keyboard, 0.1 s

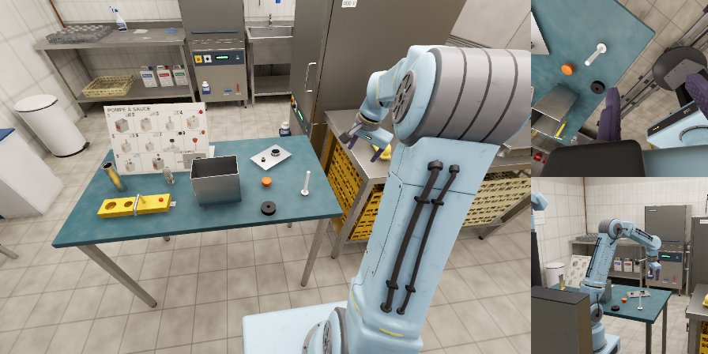R 271 406 553, -9 98 17, 78 18 -60, 65. Base. Camera 1548, 0 70 72, 100 0 0

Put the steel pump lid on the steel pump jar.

> a11 f14 w18 i1 e6 j2
